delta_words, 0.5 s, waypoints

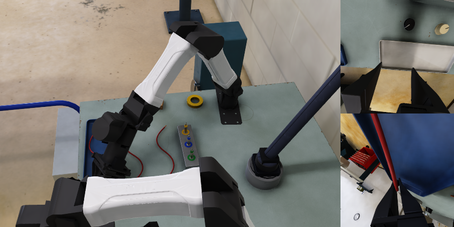R -203 874 566, -40 68 -61, 79 59 14, 9. L -115 772 308, 0 100 0, 3 0 -100, 75. Camera 900, 1 72 69, 100 -1 0

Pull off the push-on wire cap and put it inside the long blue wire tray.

R left 2 down 4 near 3 tipnear 1 tipleft 1 open 15 L right 0
